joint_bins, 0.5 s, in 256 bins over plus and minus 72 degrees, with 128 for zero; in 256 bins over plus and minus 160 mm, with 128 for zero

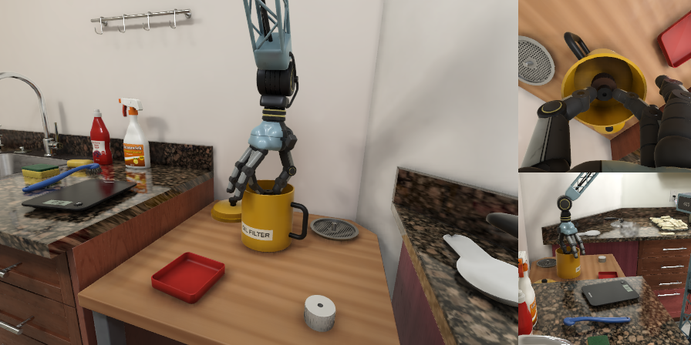R joints 70 71 33 82 -47 44 -131, 551 -565 157, -2 4 -100, -37 93 4, 26, tips 0 -26 176, 30 94 176, 0 24 178, -30 95 176. Torso joints 790. Camera -112 -523 368, 97 -2 -25, -2 -100 3

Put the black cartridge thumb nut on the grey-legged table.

122 124 117 129 144 120 178 59 128 124 128 128 142 120 128 132 128 128 143 120 128
